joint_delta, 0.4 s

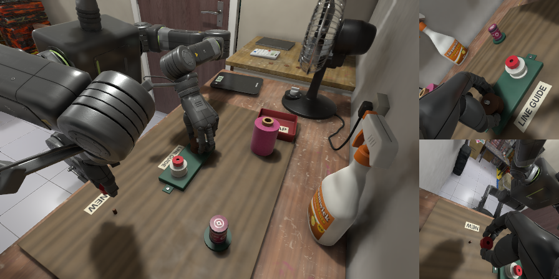R joints 143 38 -147 66 147 -115 -152, 467 -373 136, 0 0 -100, -95 30 0, 19, tips 14 29 124, 24 63 126, 6 64 125, -10 43 56, -22 41 51. L joints 103 8 -84 96 60 -79 64, 509 -112 50, 0 0 -100, -91 43 0, 38, tips 15 -18 124, 24 -71 126, 7 -72 125, -10 -40 66, -21 -39 59. Torso joints 175. Base. Camera 742 -508 459, -34 68 -65, 89 46 2

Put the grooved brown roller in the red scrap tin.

R500500500500500500500485t502516495i499490497m500492497r500499500l500500500 L504500504499505496498483t501482496i499510498m499509498r500500495l501500497 B500500500
